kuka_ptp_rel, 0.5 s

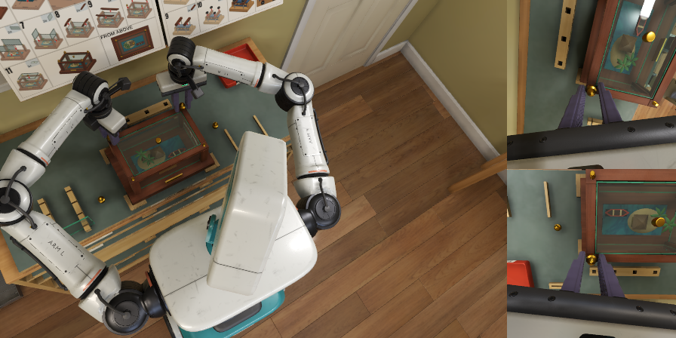R joints 99 20 -90 73 -83 96 -122, 534 -96 171, 0 0 -100, 6 100 0, 26. L joints 110 26 -105 82 -72 87 -10, 517 133 171, 0 0 -100, -89 -45 0, 25. Torso joints 384. Base. Camera -20 146 1237, 24 -30 -92, -45 -87 17

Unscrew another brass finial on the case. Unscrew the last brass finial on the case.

R: PTP_REL {A1 0.93, A2 0.15, A3 -1.44, A4 0.47, A5 0.90, A6 -0.94, A7 53.58}
L: PTP_REL {A1 -2.58, A2 0.34, A3 4.02, A4 -0.11, A5 -2.86, A6 2.44, A7 -52.67}
